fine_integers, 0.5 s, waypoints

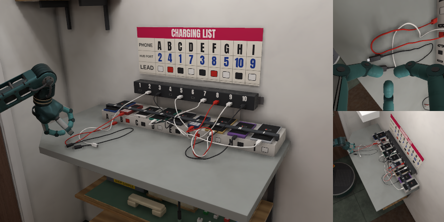R 342 68 64, 52 11 -85, 80 -42 43, 22, tips 0 -19 137, 17 10 137, -17 10 136. Base. Camera 146 -1018 491, 46 82 -33, 87 -50 -3
34223,6761,6376,23677,15703,7593,2199,0,-1949,13660,1654,955,13664,-1671,965,13637,0,0,0

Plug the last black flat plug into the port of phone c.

33854,6668,4462,28208,11142,5483,2173,0,-1945,13668,1684,957,13680,-1701,967,13653,0,0,3
